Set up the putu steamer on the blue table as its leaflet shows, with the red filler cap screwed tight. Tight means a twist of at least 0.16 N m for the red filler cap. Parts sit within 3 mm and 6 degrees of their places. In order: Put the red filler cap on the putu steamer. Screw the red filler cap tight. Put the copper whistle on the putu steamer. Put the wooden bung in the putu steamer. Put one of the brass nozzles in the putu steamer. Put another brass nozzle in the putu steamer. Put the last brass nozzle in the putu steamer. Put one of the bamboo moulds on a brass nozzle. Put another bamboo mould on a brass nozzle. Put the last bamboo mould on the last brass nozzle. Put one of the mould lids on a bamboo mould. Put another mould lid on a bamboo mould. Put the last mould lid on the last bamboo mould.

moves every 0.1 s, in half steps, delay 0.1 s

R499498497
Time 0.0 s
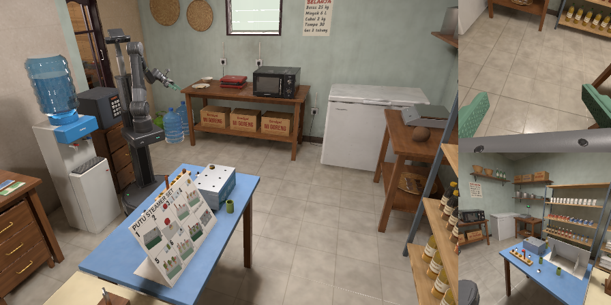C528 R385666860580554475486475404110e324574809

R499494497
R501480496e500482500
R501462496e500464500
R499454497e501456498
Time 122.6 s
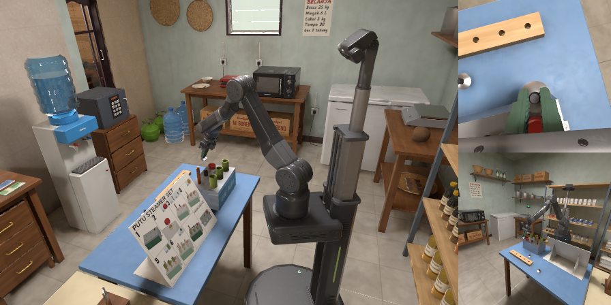C528 R454702624466592520551500586012e510583556

R556464420498492499500
R557472418500492500500
R557480418500492500500
R557490418498492499500
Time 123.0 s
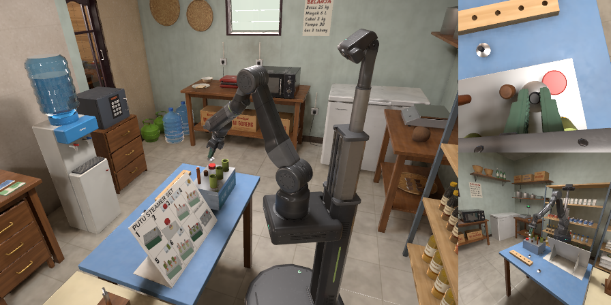C528 R466694607464592518546500589012e521572543

R548498430498492499500
R535504451501494498500
R521504471501496498500
R509502486
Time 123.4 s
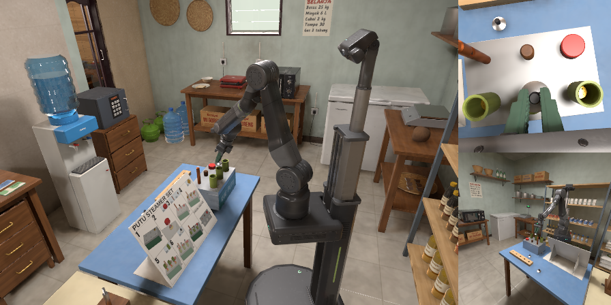C528 R476694592464592516541500591012e529566535

hold
hold
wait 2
R499500497
hold
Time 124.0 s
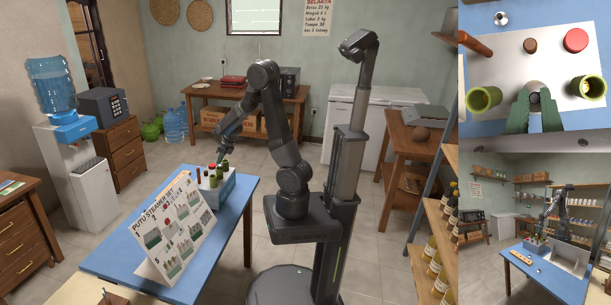C528 R477694591464592516540500592012e529566534

hold
hold
R501508498
R500518500
R500518500
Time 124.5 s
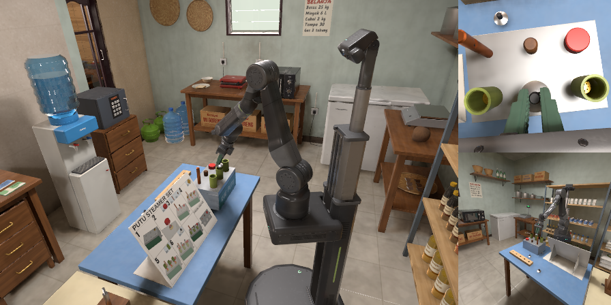C528 R477696591464592516540500592012e528566535

R501514498
R501512496
R501512498
hold
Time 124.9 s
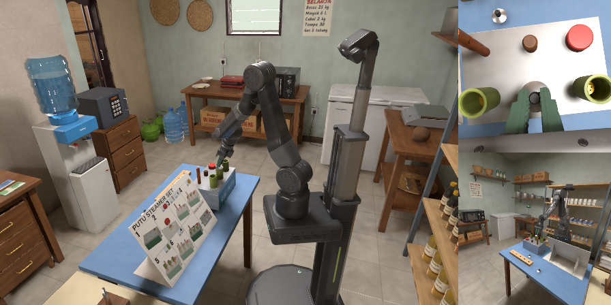C528 R477699591464592516540500592012e526568537

R503504499
R501504498500500500500
hold
hold
R501502498500500500516
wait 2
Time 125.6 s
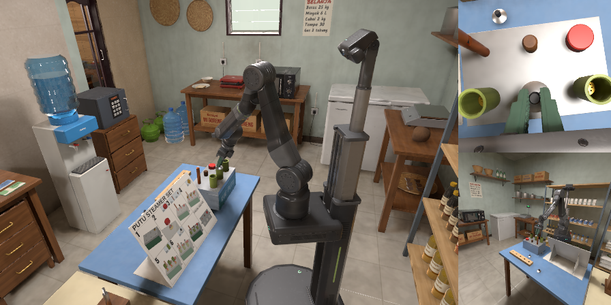C528 R477699591463592516540500592012e526568538

hold
hold
R501498498
hold
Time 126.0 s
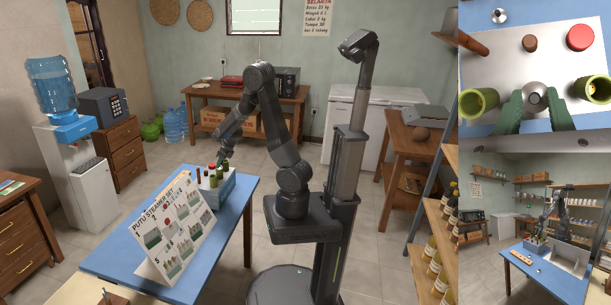C528 R477700591464592516540500592028e525568538

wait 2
R490488503500494500500
R478482509500486500500
R456492516500474500500
R434506523500462500504
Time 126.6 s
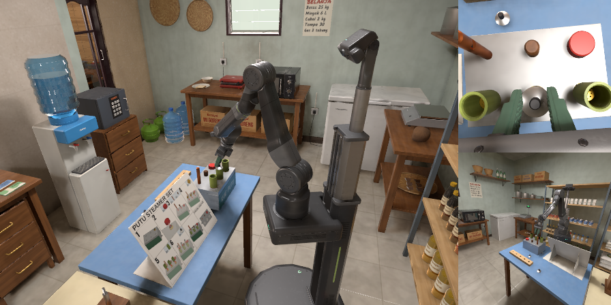C528 R474698592463592514535500594028e525568538

R416520527500448500500
R410530527500440500500
R411538524500434500500
R412542520499430502500
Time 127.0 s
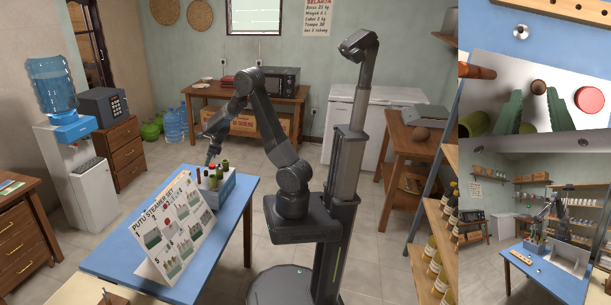C528 R457702598461592499499500600030e514576548

R414548514499428502500
R418554509501428503500
R423560502502430501500
R428566494500432500500
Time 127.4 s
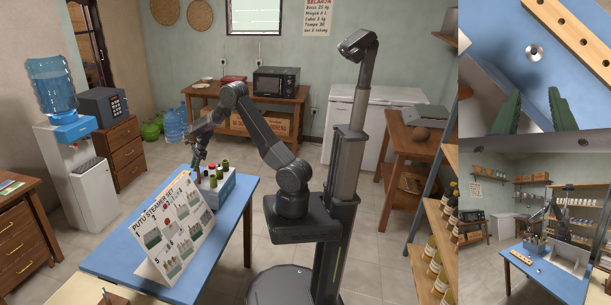C528 R438713602467592479447500585032e499594560

R442572479499438502500
R456572469501446503500
R475556468501460503500
R490536473500476500500
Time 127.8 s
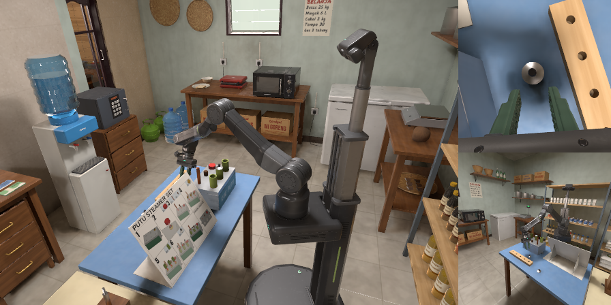C528 R424729598480592466414500550032e484614564

R499516485500490500500
hold
hold
hold
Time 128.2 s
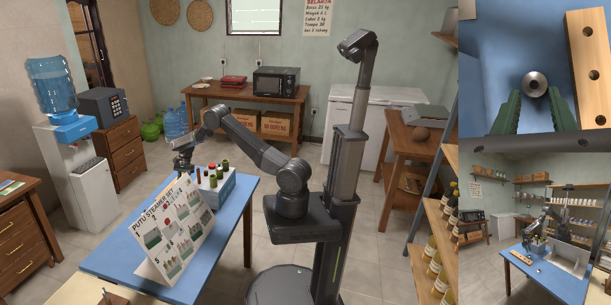C528 R422734595484592464408500540032e480619563

hold
R498516489
R493534478
R495538479
R498530489
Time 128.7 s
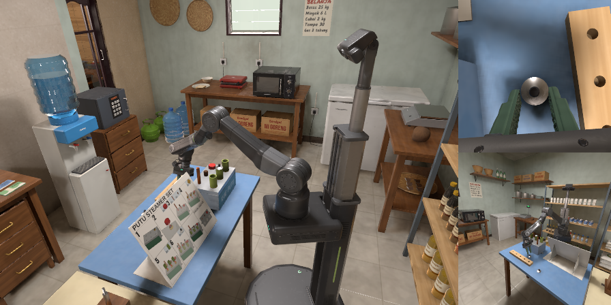C528 R421739592484592464408500540032e479621563

R500520494
R501512496
R503504499
hold
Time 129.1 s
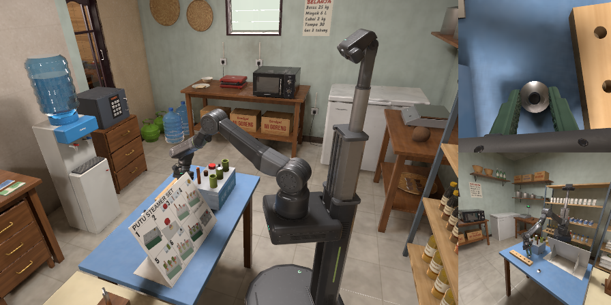C528 R421743591484592464408500540032e477624563

hold
R501498498
R501498498500498500468
hold
hold
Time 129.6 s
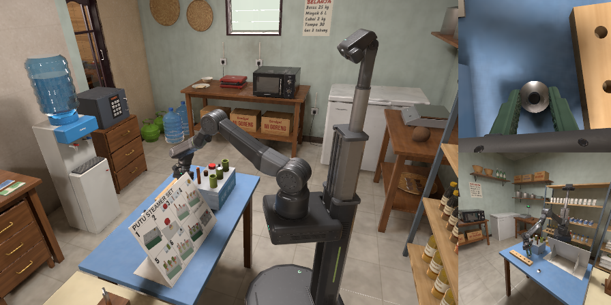C528 R421744591484592464408500540032e477625563

hold
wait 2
R503496499
R503484499
R503466499
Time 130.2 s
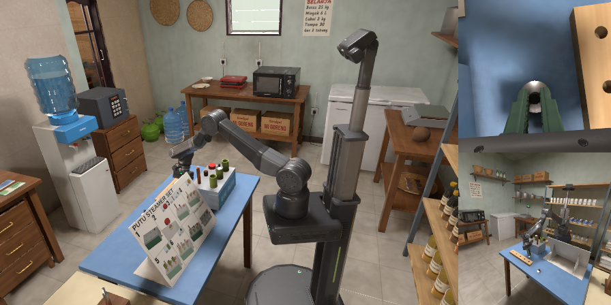C528 R421743591485592464408500540013e477625563

R510444501502502501500
R520428503500504500500
R533414508500510500500
R547408512500518500500
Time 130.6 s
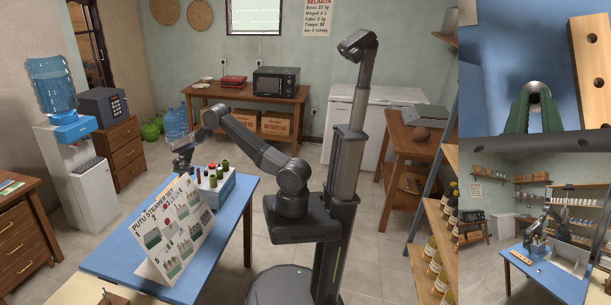C528 R423732591484592464409500541013e481616562

R553410512500538500500
R554420511500556500500
R554430511500562500500
R552438510498564499500
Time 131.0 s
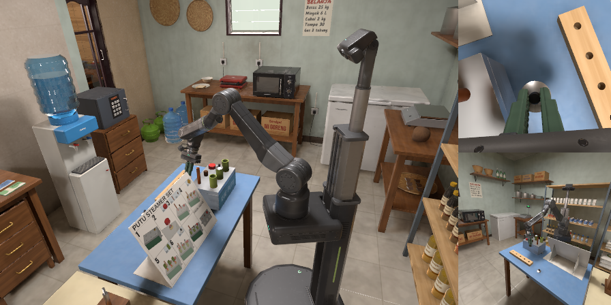C528 R434714594474592471424499565013e494597558

R552444508498564499500
R553446506500564500500
R556448505501564498500
R559450500501564498500
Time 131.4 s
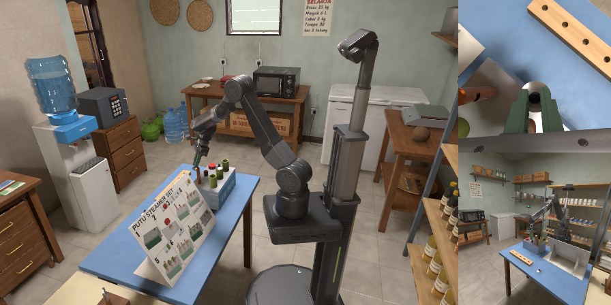C528 R445701597463592486464500593013e508582552

R565452491500564500500
R571456481500562500500
R572466458501554498500
R568480433501540498500
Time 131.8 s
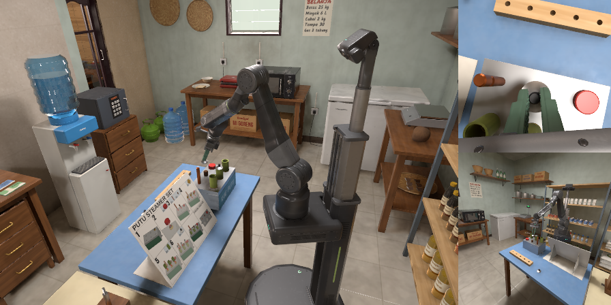C528 R459691595461592504512500599013e521570540

R548504413500514500500
R523524406500492500500
R503528425500486500500
R497522448500488500500
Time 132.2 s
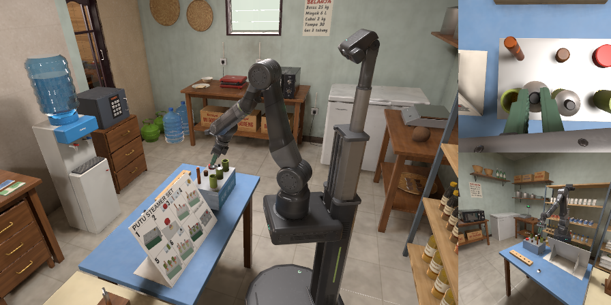C528 R469691578462592510526500597013e530564528

R499512472498492499500
hold
hold
R500508500
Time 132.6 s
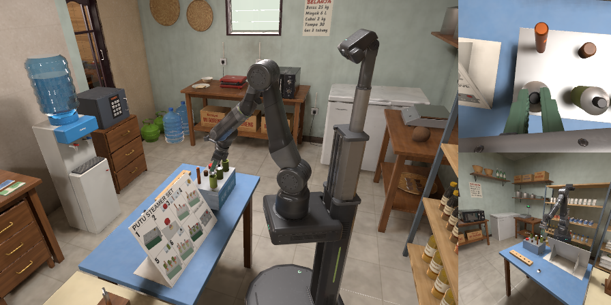C528 R469694571462592508520500598013e528564527

R501518498
R501520498
R501516498
R501514498
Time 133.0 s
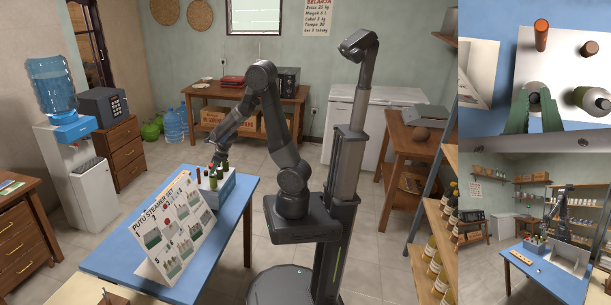C528 R469697571462592507520500598013e526565528

R501510498
R501506498
hold
hold
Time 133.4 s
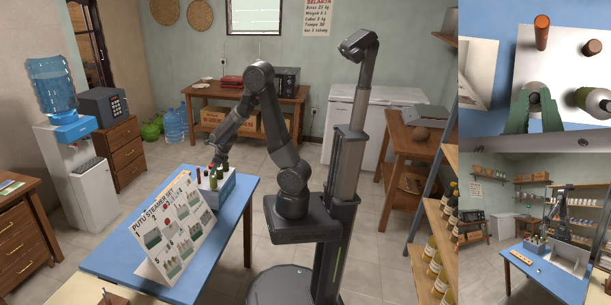C528 R469699571461592507520500598013e524566529

R503502499500500500516
R503500499
hold
R501500498
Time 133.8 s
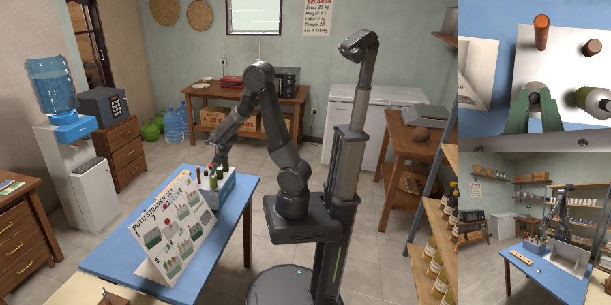C528 R469699571461592507520500598013e524566529

hold
hold
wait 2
R492484499502498501500
R479466499502496501500
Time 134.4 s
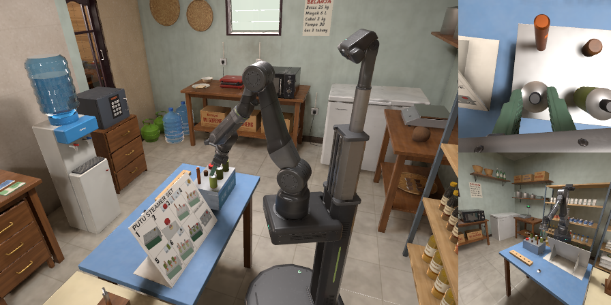C528 R469699571461592507520500598029e524566529

R456458499502494501500
R430458500499490502503
R409464499499486502500
R398470500501484504500
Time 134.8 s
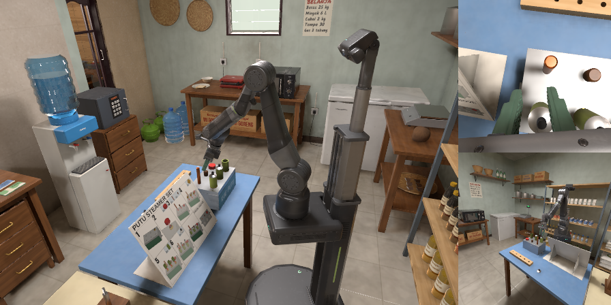C528 R456690571460592505513500599029e525565527

R393478496501484504500
R393488496501484504500
R393500492501484504500
R393510490500484506500
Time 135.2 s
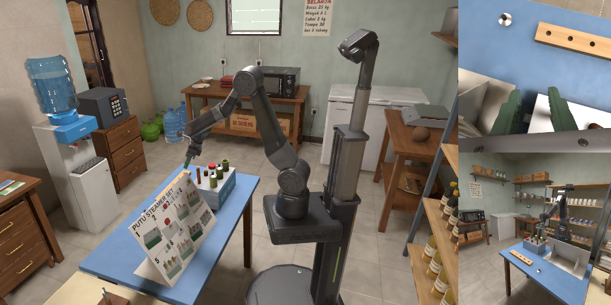C528 R433687571458591501501500600032e514570528

R397520487500484506500
R400532483501484504500
R406546479501486504500
R413556477500486506500
